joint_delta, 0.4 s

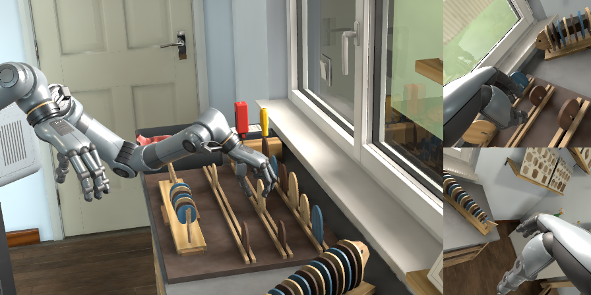R joints 80 61 -42 90 -111 92 -139, 605 -134 1209, 0 0 -100, 100 0 0, 96, tips 17 -13 122, 29 106 123, 6 107 125, -18 107 121. L joints 16 38 3 103 18 -80 31, 611 449 970, 10 4 -99, -91 -41 -11, 26, tips 17 -26 123, 25 -68 124, 6 -68 124, -13 -40 67. Torso joints 662. Base. Camera 1607 -946 1727, -58 73 -34, 79 61 -5

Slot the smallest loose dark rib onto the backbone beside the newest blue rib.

R500501501502501501501500 L637438402255326531697501t500500500i500500500m500500500r500500500 B500500500
